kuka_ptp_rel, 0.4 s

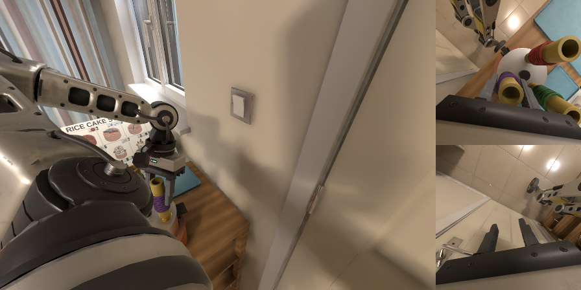R joints 83 118 -73 133 -80 96 -25, 210 -431 284, 0 0 -100, -66 75 0, 44. L joints 50 125 -69 134 -71 78 41, 144 410 229, -26 -16 -95, -54 84 1, 45. Torso joints 467. Base. Head 55 33. Camera 91 73 581, 48 69 -54, 82 -57 0

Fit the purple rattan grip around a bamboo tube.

R: PTP_REL {A1 0.00, A2 0.04, A3 -0.05, A4 -0.01, A5 -0.02, A6 -0.04, A7 -0.05}
L: PTP_REL {A1 0.23, A2 0.52, A3 0.85, A4 0.11, A5 0.80, A6 0.78, A7 -0.18}
L: GRIP(57.7)
